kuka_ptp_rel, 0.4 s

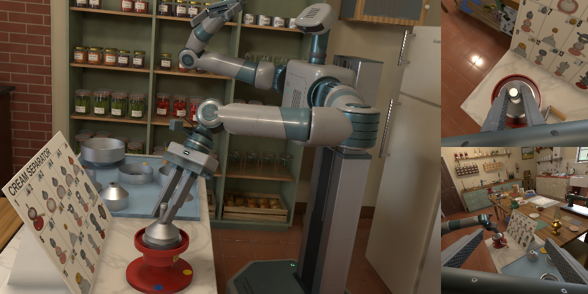R joints 93 30 -23 130 -94 91 61, 464 -52 598, 55 77 -33, 73 -63 -27, 128. L joints 95 71 -97 94 -116 71 62, 678 614 158, 44 29 -85, 56 -83 1, 27. Torso joints 645. Base. Camera 801 1526 601, -25 -93 -28, -97 23 9

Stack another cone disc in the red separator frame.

L: PTP_REL {A1 -0.10, A2 -0.07, A3 0.02, A4 -0.11, A5 -0.02, A6 -0.08, A7 -0.01}
L: GRIP(16.8)
